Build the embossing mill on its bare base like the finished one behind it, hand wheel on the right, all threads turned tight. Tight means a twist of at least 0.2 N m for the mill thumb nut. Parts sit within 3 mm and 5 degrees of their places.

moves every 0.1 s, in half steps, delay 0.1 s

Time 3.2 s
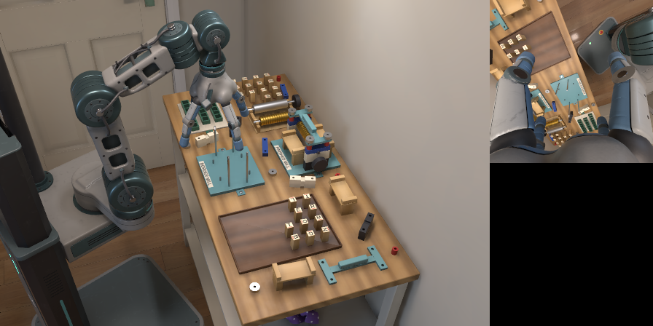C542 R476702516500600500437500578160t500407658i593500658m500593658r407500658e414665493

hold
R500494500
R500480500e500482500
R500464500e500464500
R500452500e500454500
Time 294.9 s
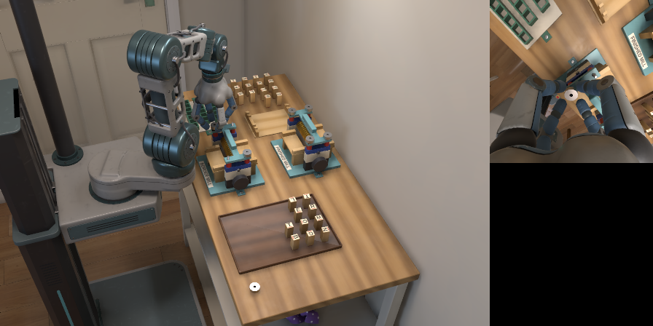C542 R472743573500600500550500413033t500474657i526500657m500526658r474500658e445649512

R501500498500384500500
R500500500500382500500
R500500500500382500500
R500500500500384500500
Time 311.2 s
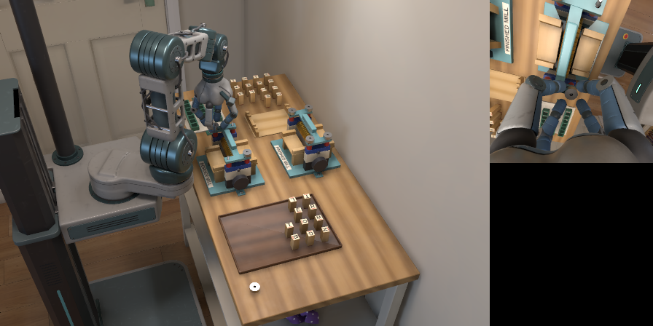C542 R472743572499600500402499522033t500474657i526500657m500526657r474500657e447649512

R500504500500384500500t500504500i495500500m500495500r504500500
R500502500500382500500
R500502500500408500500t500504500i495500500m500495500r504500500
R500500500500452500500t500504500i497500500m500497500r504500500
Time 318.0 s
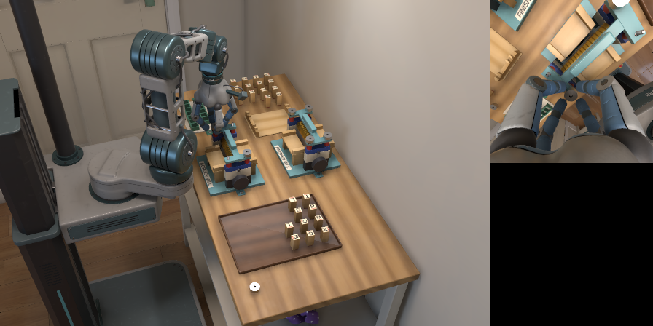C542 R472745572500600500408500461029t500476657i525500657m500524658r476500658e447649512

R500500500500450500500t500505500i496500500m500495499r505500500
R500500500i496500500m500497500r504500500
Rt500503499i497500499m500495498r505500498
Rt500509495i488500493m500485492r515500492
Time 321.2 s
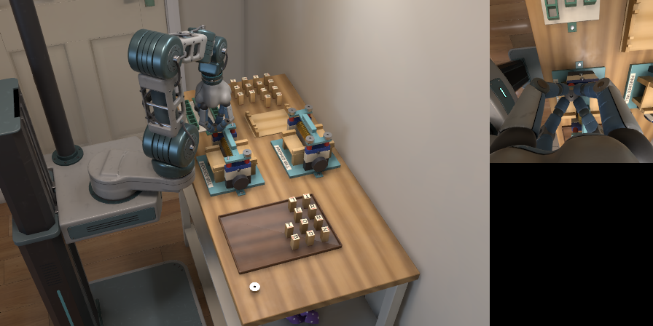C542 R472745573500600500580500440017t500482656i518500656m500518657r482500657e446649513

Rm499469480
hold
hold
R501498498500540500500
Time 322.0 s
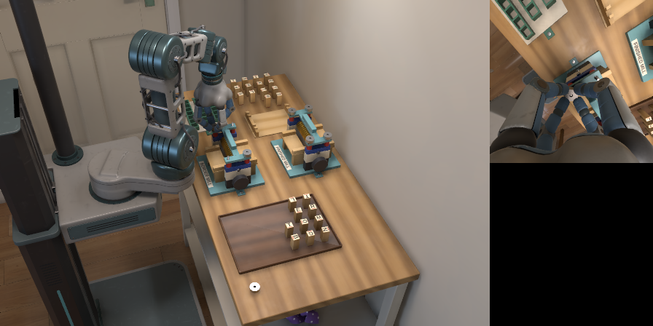C542 R472745572500600500547500412018t500481656i519500656m500518657r482500657e446649513

hold
R501500498500528500500
R500500500500548500500
R500500500500540500500
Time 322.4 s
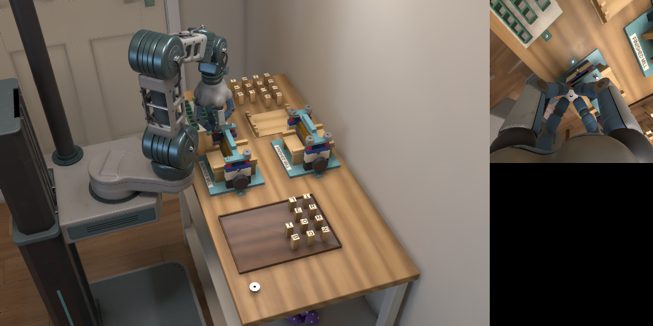C542 R472745572500600500542500409018t500481656i519500656m500518657r482500657e446649513

hold
hold
R501500498
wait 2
Rt500514493i479500488m500476486r523500487
Rt500505498i493500497m500491496r508500496
Rt500499500i501500500m500501500r499500500
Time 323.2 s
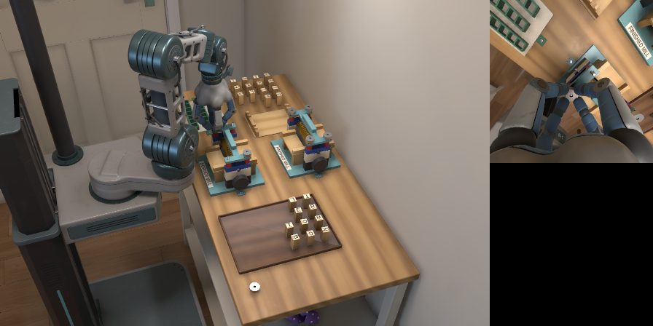C542 R472745572500600500528500404018t500481656i519500656m500518657r481500657e446649512

Rt500497500i503500500m500503500r497500500
R500500500t500496500i504500500m500505500r496500500
hold
Ri501500500
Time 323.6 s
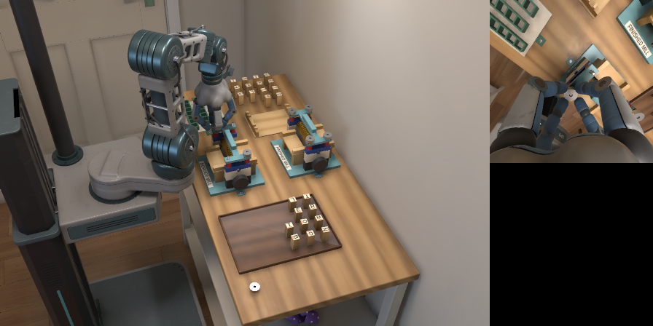C542 R472745572500600500526500403026t500477657i523500657m500522657r478500657e446649512

Rt500499500i501500500m500503500r497500500
Rt500499500i502500500r497500500
Rt500498500m500502500
Ri502500500
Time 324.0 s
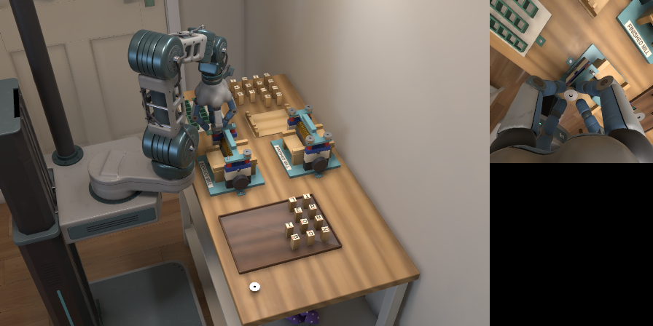C542 R472745572500600500525500403032t500474657i525500657m500526657r474500657e446649513

Rt500499501i502500501
Ri501500501m500501500r499500500
hold
R500484500
R500458500
R503452520500478500500t500493500i507500500m500507500r493500500
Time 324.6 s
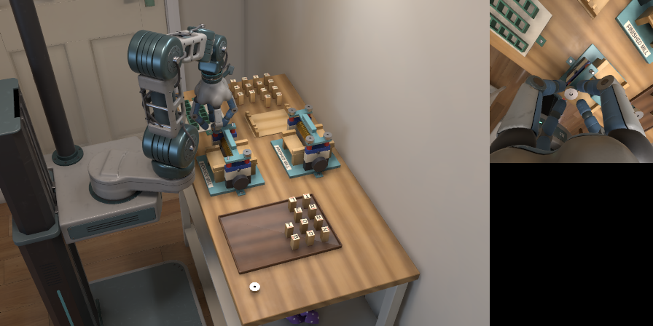C542 R472743572500600500525500403034t500473658i527500658m500527657r473500657e446649512

R504470555500438500500
R505494584499406502500
R505508595499392502500
R507518595500390500500
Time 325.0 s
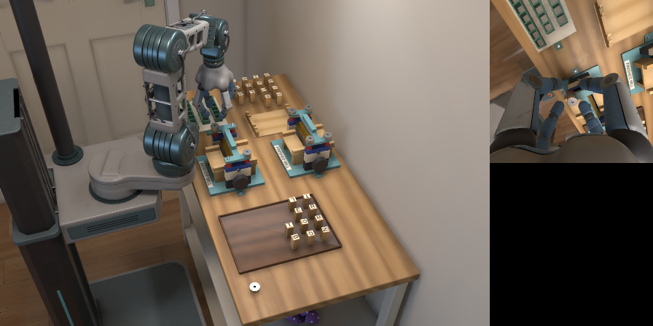C542 R473738584499600500567500425048t500467658i533500658m500533657r467500657e448649518

R507526595503390499500
R507532595503392499500
R505534595503392499500
R505534595503390499500
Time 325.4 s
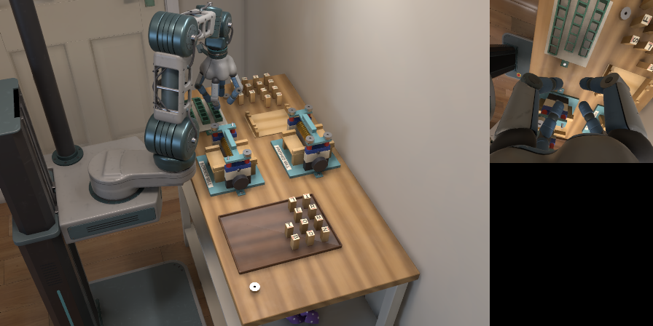C542 R475743604500600500600500494048t500466658i534500658m500534657r466500657e453651538

R505534595500390500500
R508532594500390500500
R507532595503392499500
R505532595503392499500
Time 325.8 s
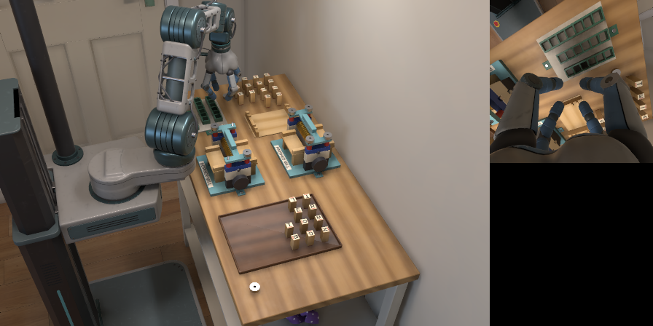C542 R477750624499600499575501567048t500466658i534500658m500534657r466500657e457657558

R505532595503390499500e510552582
R506532593503392499500
R506532587502398501500
R506526578502412501500
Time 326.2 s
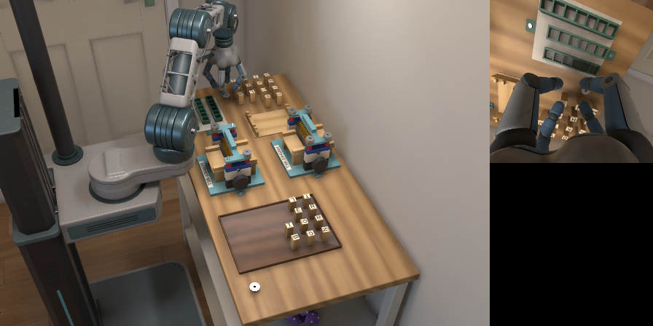C542 R478757643499600500507501600048t500466658i534500658m500534657r466500657e459667576

R503522562503430499500
R503514540503450499500
R502510522503470499500
R501506513503486499500
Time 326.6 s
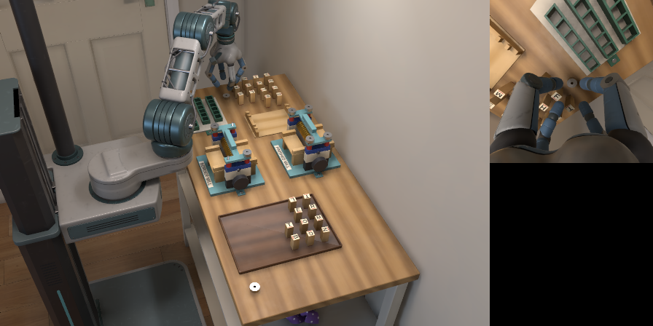C542 R479761654499600500462500593048t500466658i534500658m500534657r466500657e460676587

hold
hold
hold
hold
hold
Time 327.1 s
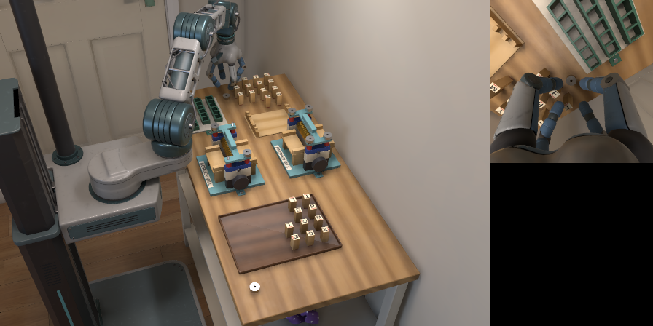C542 R479761655500600501459499591048t500466658i534500658m500534657r466500657e460677588

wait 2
R500514500
R501530503
R501538503
R502538501
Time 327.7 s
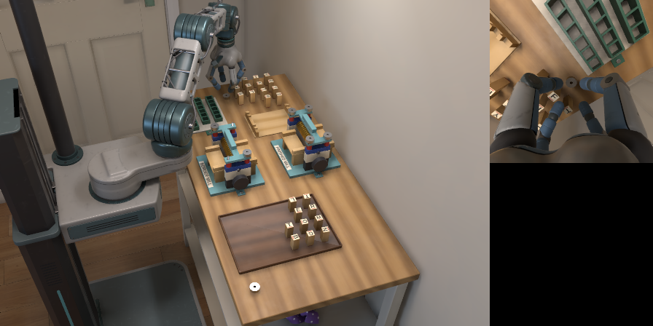C542 R479765656500600500459499591048t500466658i534500658m500534657r466500657e460678589

R501536498
R501536498t500507500i494500500m500494500r505500500
R498530499t500513500i488500500m500488500r511500500
R498524499t500513500i488500500m500488500r511500500
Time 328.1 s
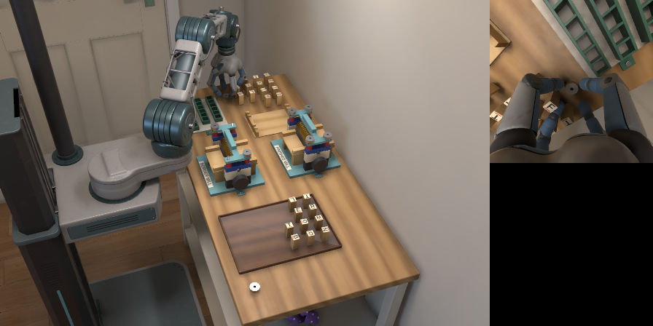C542 R480773656500600500459499591042t500470658i531500658m500531657r469500657e461681591

Rt500506500i494500500m500493500r510500500
R502504501500500500500t500499499i500500499m500495500r505500500
Rt500503499i496500499m500497499r502500499
R500500500t500509497i488500496m500490496r508500496
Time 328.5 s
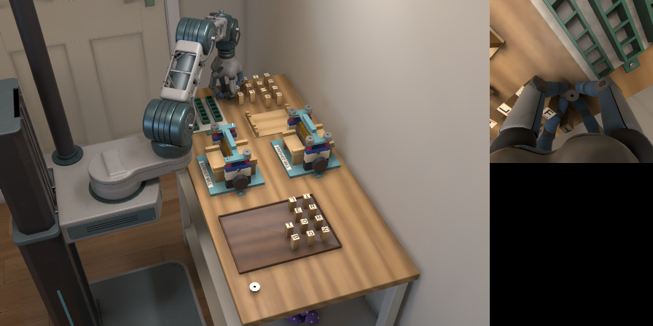C542 R480775656500600500459500591024t500478657i524500657m500521657r479500657e461682592

Rt500514495i481500492m500484492r515500492
Rt500509496i486500494m500487494r510500495
Ri489500494m500489494r507500496
R500484500t500507497i490500495m500491496r506500497
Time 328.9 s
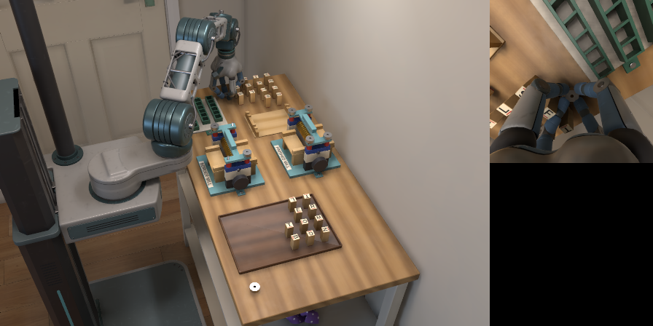C542 R479775656500600500459500591019t500482657i520500657m500520657r482500656e461682592

R500456500r505500497
R501422498
R500390494500498500500
R503392465500478500500m500490495r507501497
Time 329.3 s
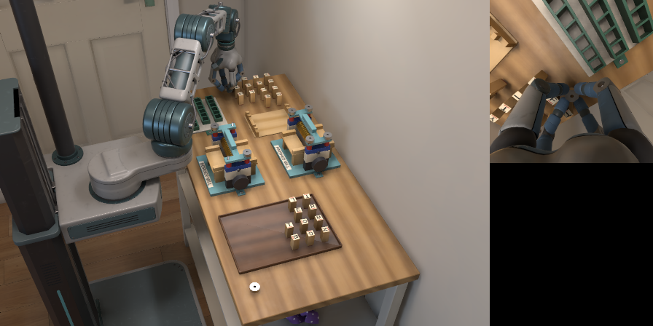C542 R480764656500600501459499591019t500482657i520500657m500520657r481500655e460678590

R508422415498444499500t500508496i488501494m500488494r508501496e504448415
R513452376498418499500t500509496i487501494m500487494r509501496
R514464361499410502500i487501493r509501496
R512468363499410502500t500509495i486501493m500487493r509501496
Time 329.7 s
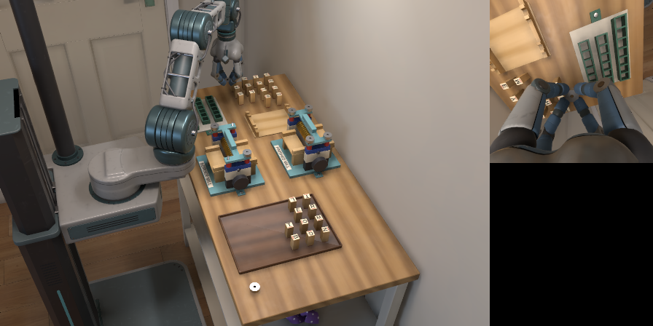C542 R481750641500600501431500573019t500482657i520500657m500519657r482500655e460667574

R512472363498410499500i486501493r509501496
R513470361498408499500i487501494r509501496
R512470363497408501500t500511495i484501492m500485492r511501495
R513470365497412501500t500512494i482501491m500483491r513501494
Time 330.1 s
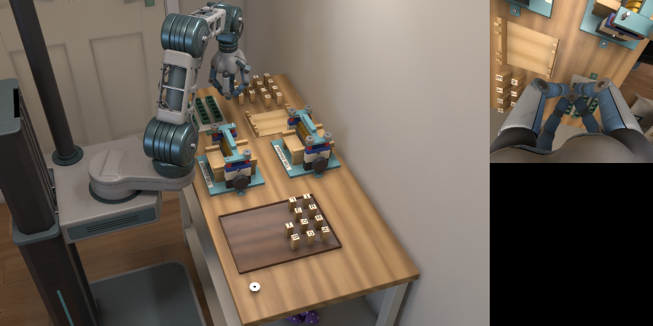C542 R483743609500600501400500509019t500482657i520500657m500519656r482500655e459657548

R512472369498414499500i482501490r513501493
R509476385498424499500i482501490r513501493
R509482409497440501500i482501490r513501493
R507488438497458501500i482502491r513501494
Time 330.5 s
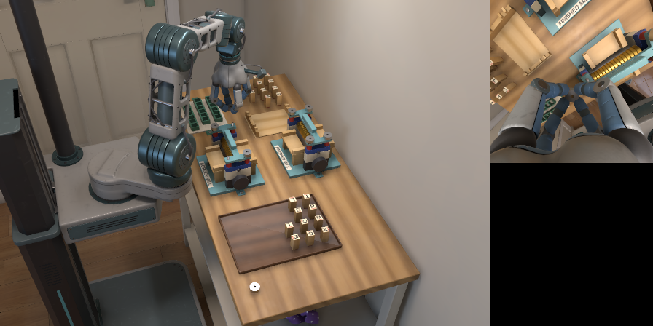C542 R485737584501600501412501453018t500482656i520500657m500519656r482500655e454651524

R505492461497474501500t500512494i482502491r513502494
R502496479500486500500i482502491r513502494
R501498492i482502490r513502493
Ri482502490r513502493
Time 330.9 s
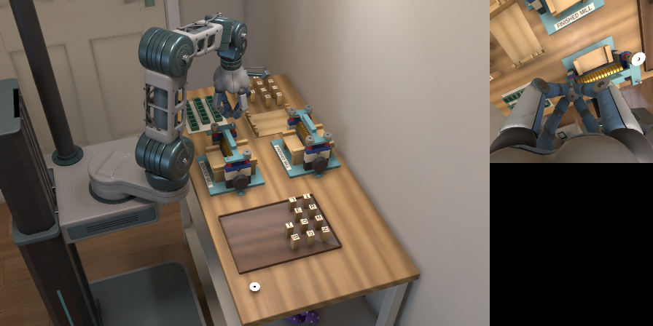C542 R485736577500600501421500439018t500482656i520500657m500519656r482500656e451650517

Ri482502490r513502493
Ri482502490r513502493
Ri482502490r513502493
Ri482502490r513502493
Ri482502490r513502493
Ri482502490r513502493
Ri482502490r513502493
Ri482502490r513502493
R500504500i482503490r513503493
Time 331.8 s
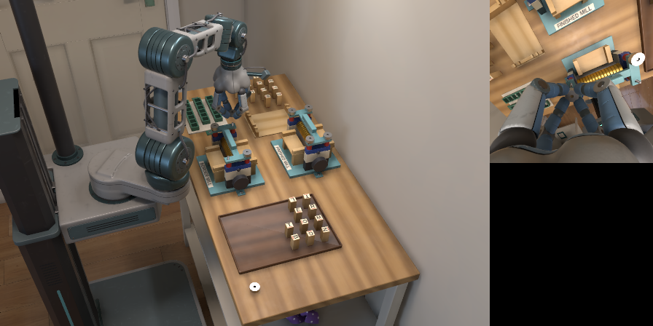C542 R485736577500600500421500439018t500482656i520500656m500519656r482500655e451650516

R500520500i482503490r513503493
R499536502i482503490r513503493
R499536502i482503490r513503493
R500528500i482503490r513503493
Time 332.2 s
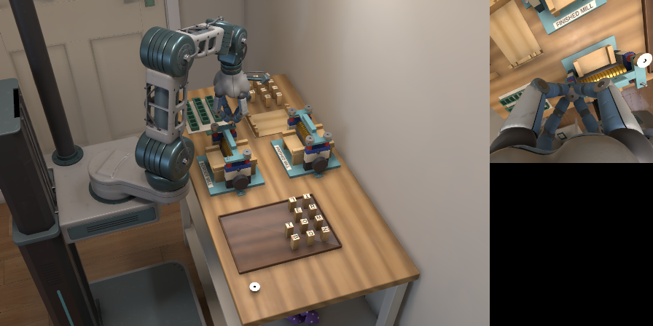C542 R485739577500600500421500439018t500482656i520500656m500519656r482500655e452650518

R500518500i482503490r513503493
R500514500i482503490r513503493
R500508500i482503490r513503493
Ri482503490r513503493
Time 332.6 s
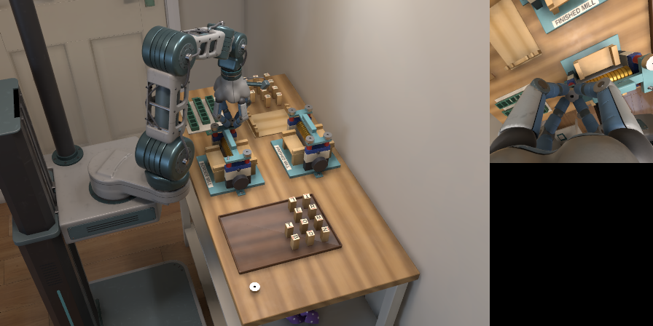C542 R485744577500600500421500439018t500482656i520500656m500519656r482500655e453651519

Ri482503490r513503493
Ri482503491r513503494
Ri482503491r513503494
R500500500500524500500i482503490r513503493
R500500500500568500500i482503491r513503493
R500500500500600500500i482503491r513503493
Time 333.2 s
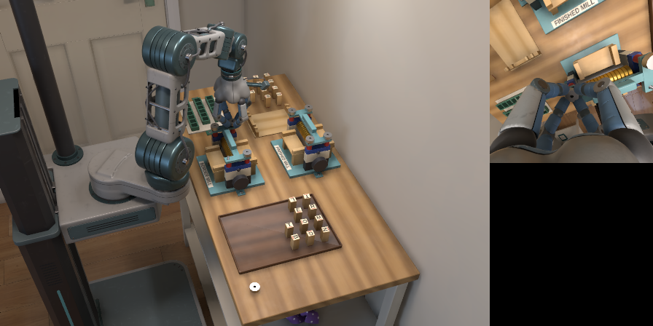C542 R485744577500600500417500443018t500482656i520500656m500519656r482500656e453651519

R500500500500612500500i482503491r513503493
R500500500499614502500i482503490r513503493
R498500499499614502500i482503490m500482491r513503493
R498500499500614500500i482504490r513504493
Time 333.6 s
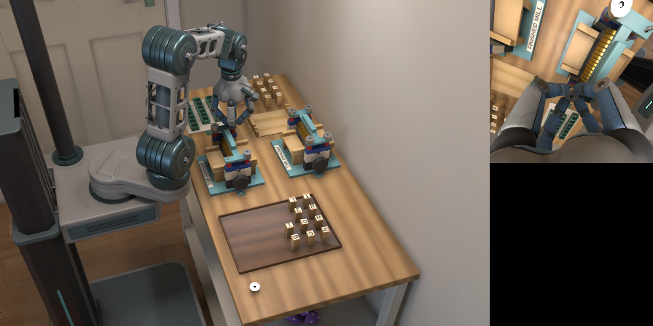C542 R486744577500600500401500515018t500482656i520500656m500519656r482500655e453650520

R498500499500614500500i482504491r513504493
R498500499500614500500i482504491r513504493e503504499
R497500501500614500500i482504491r513504493
R497500501500614500500i482504490r513504493
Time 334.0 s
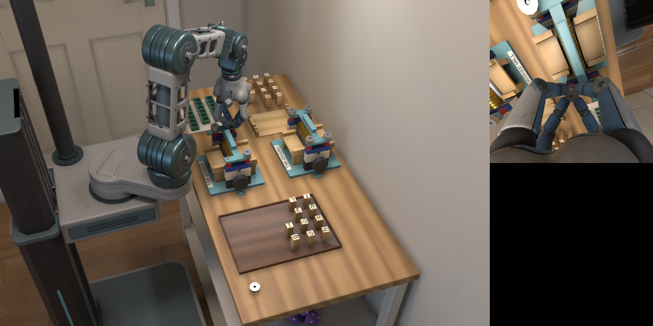C542 R486745577500600500435500576018t500482656i519500656m500519656r482500656e453650519

R497500501500614500500i482504490r514504493
R497500501500614500500i482504491r514504493
R497500501502614501500i482504491r514504493
R499500502502614501500i482504491r514504493
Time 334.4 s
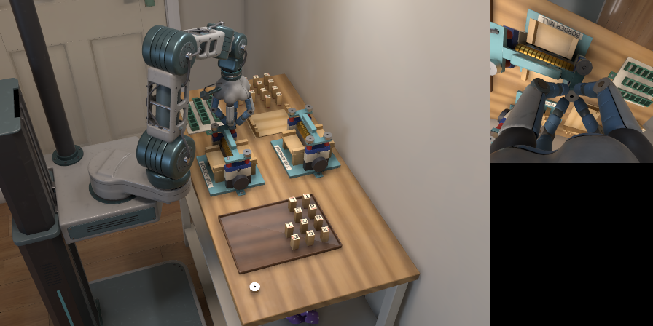C542 R486745577501600500521500598018t500482656i519500656m500519656r482500656e453650520

R499500502500614500500i482504491m499482490r514504493
R499500502500614500500i482504490m499482490r514504493
R499500502500614500500i482504490m499482490r514504493
R499500502502614501500i482504491m499482491r514504493
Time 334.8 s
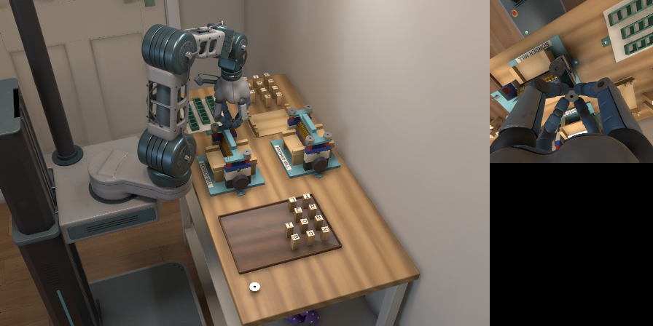C542 R486745577500600499580500560018t500482656i519500656m500519656r482500656e452650520

R499500502500614500500i482504491m499482491r514504493
R499500502500614500500i482504491m499483491r514504493
R499500502500614500500i482504491m499482490r514504493e501504496
R501500503501614498500i482504491m499482491r514504493
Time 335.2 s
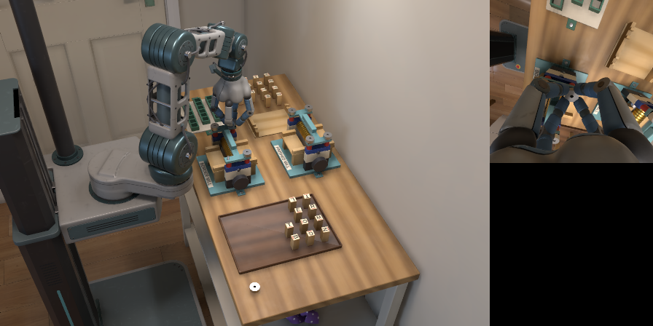C542 R485745577500600500596500473018t500482656i519500656m500519656r482500656e452650520

R499500502501614498500i483504491m499482490r514504493
R501500503500614500500i482504490m499482490r514504493
R501500503502614501500i482504491m499483491r514504493
R502500501500614500500t500506498i491502496m499491496r507502497
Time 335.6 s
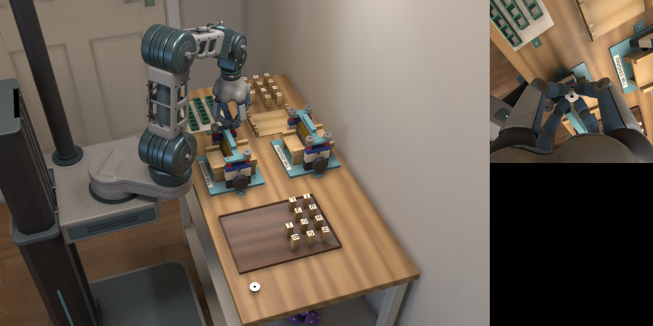C542 R485745577500600500547500412018t500482656i519500656m500519656r482500656e452650520

R500500500500614500500t500501500i500500501m500500501r499500500
R500500500500590500500t500498500i502500500m500502500r498500500
R500502500500548500500t500496500i504500500m500504500r496500500
Rt500496499
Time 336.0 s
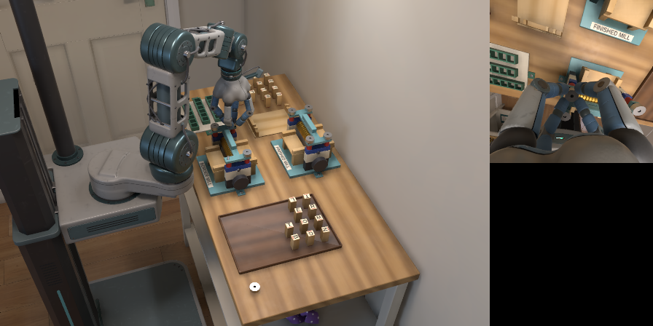C542 R485744577500600500473500404021t500480657i521500657m500521657r480500656e452650520

hold
Rt500497500i502500500m500502500r498500501
R500498500500492500500i502500500m500502500r497500501
R500496500500452500500t500498501
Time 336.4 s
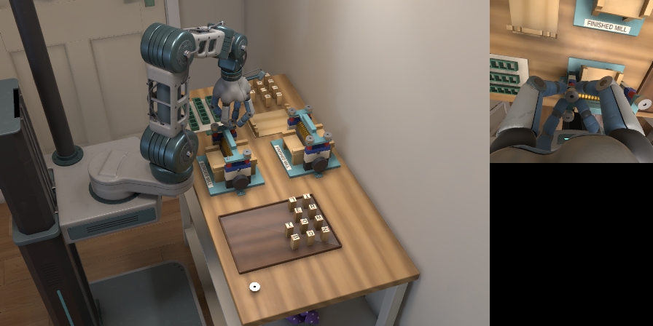C542 R485745577500600500467500406028t500477656i524500657m500524657r477500656e452650521

R500492500500410500500
R500492500500388500500r498500501
R500496500500384500500t500499500m500501500
R501498498500382500500i501500500
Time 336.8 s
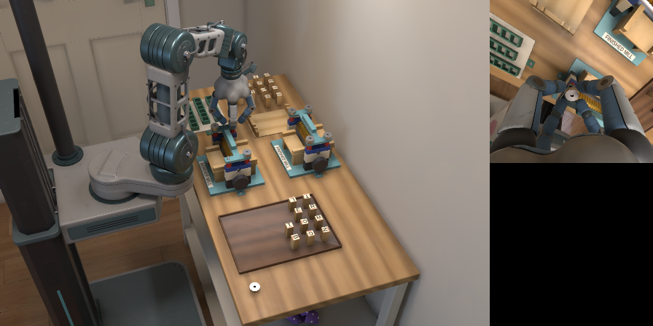C542 R485744577500600500519500402032t500474657i526500657m500526657r475500657e452650520

R500500500500382500500
R500500500500382500500
R500500500500382500500
R500498500500384500500
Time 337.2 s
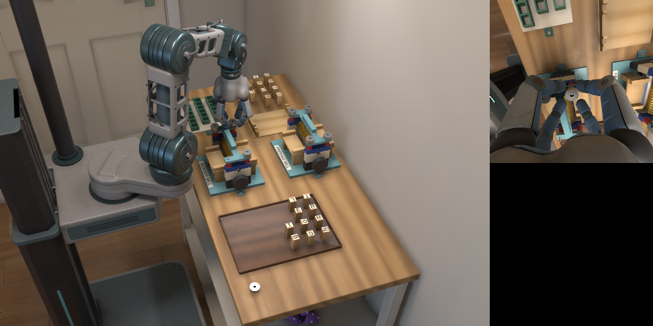C542 R485743577500600500586500448034t500473657i527500657m500526657r474500658e452650520

R500498500500384500500
R500500500500382500500
R500500500500382500500
R500500500500382500500
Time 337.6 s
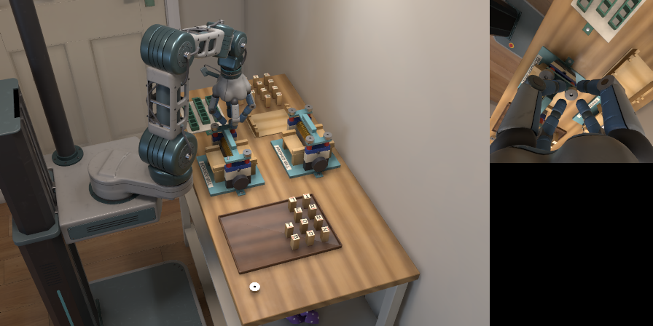C542 R485743577500600500598500519034t500473657i527500657m500526657r474500658e452650519

R500500500500384500500
R500500500500384500500
R500498500498382499500
R500498500498382499500
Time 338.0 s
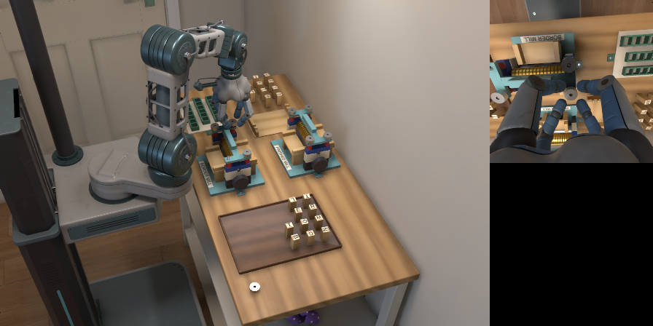C542 R485743577500600500543500590034t500473657i527500657m500526657r474500658e452650519

R500500500500382500500
R500500500500382500500
R500500500500384500500
R500500500500384500500
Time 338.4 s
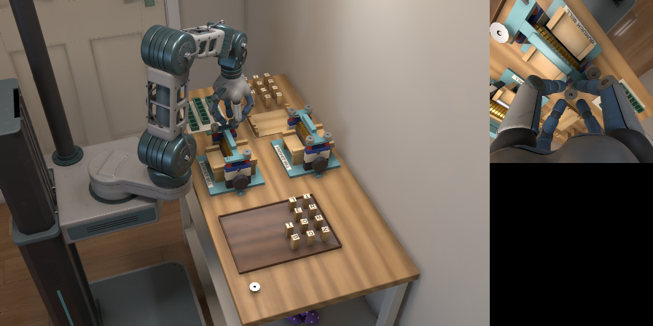C542 R485743577500600500461500592034t500473657i527500657m500526657r474500658e452650519

R501500498500382500500
R501500498500382500500
R500502500500382500500
R499506502500382500500
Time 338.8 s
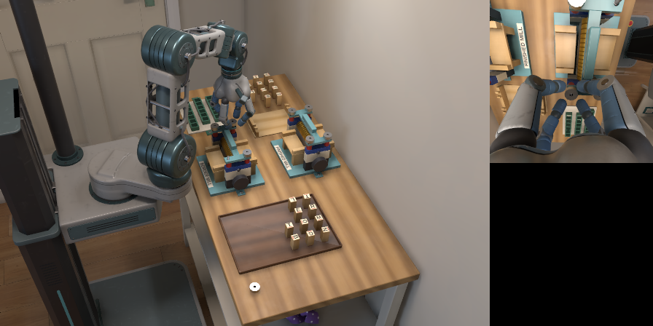C542 R485743577500600500405500532034t500473657i527500657m500526657r474500658e452650519

R499506502501384498500t500504500i496500500m500496500r505500500
R500504500501384498500
R501502498500390500500t500504500i496500500m500496500r505500500
R501500498500428500500t500504500i496500500m500496500r503500500
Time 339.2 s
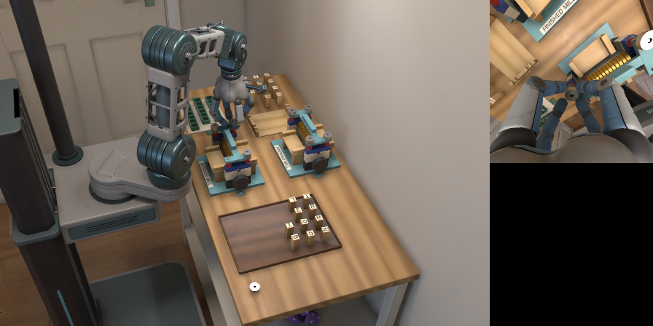C542 R485744577500600500413500451028t500476657i524500657m500524657r477500658e452650519

R500500500500472500500t500503499i496500499m500496499r505500498
Rt500507497i489500495m500489495r512500494
Rt500510495i484500492m500484492r517500491
hold
